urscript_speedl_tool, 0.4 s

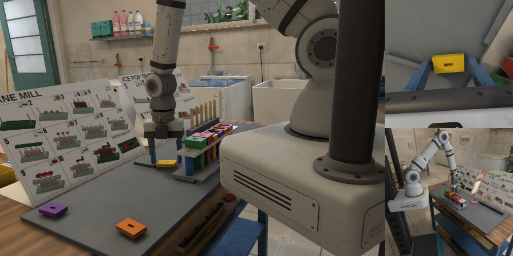R -94 315 811, 0 100 1, 99 0 -10, 68. Base. Camera 1171, -1 26 96, 100 5 0

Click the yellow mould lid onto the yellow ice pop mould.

speedl(in_tool([0.000, 0.000, 0.000, 0.00, -0.01, 0.00]), a=5)
rq_move(153)
set_base([0.000, 0.000, 0.000])
